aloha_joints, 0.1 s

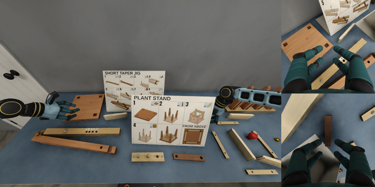R joints -59 119 26 88 120 -57 134, 454 -408 68, -5 14 -99, -61 -78 -9, 30, tips 19 -23 131, 19 23 131, -19 23 131, -19 -23 131. L joints 86 104 -98 118 108 -44 54, 440 368 174, 50 -41 -76, -64 -77 -1, 25, tips 18 21 131, 19 -21 131, -19 -21 131, -19 21 131. Torso joints 732. Base. Head 0 45. Camera 134 0 614, 71 0 -71, 0 -100 0
[1.507, 1.811, -1.703, 2.068, 1.881, -0.772, 0.944, 0.23, 0.018, 0.021, 0.131, 0.019, -0.021, 0.131, -0.019, -0.021, 0.131, -0.019, 0.021, 0.131, -1.036, 2.080, 0.453, 1.530, 2.090, -0.986, 2.345, 0.27, 0.019, -0.023, 0.131, 0.019, 0.023, 0.131, -0.019, 0.023, 0.131, -0.019, -0.023, 0.131, 0.732, 0.000, 0.000, 0.000, -0.001, 0.787]

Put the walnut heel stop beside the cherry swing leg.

[1.508, 1.810, -1.703, 2.067, 1.881, -0.772, 0.945, 0.23, 0.018, 0.021, 0.132, 0.019, -0.022, 0.131, -0.019, -0.022, 0.131, -0.019, 0.021, 0.131, -1.061, 2.086, 0.453, 1.531, 2.088, -0.950, 2.364, 0.28, 0.019, -0.023, 0.131, 0.019, 0.024, 0.131, -0.019, 0.024, 0.131, -0.019, -0.024, 0.131, 0.732, 0.000, 0.000, 0.000, -0.004, 0.785]
